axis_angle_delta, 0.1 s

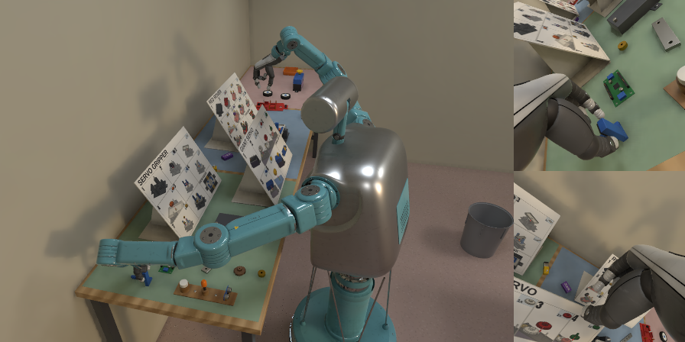R 517 -248 423, 0 0 -100, 100 0 0, 15, tips 15 26 124, 15 67 125, 6 44 74. L 556 507 58, 0 0 -100, -34 94 0, 19, tips 15 -23 124, 15 -70 125, 6 -43 75. Base. Camera -169 1050 996, 41 -72 -56, -88 -48 -2

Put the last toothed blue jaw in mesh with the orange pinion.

right position: 0.0 0.0 0.0; gripper: 1.5; thumb: 0.0 0.0 0.0; index: 0.0 0.0 0.0; middle: 0.0 0.0 0.0
left position: 0.0 0.0 -0.1; rotation: 0.67 -0.41 0.63 0.1; gripper: 1.9; thumb: 0.0 0.0 0.0; index: 0.0 0.0 0.0; middle: 0.0 0.0 0.0
base: 0.0 0.0 0.0
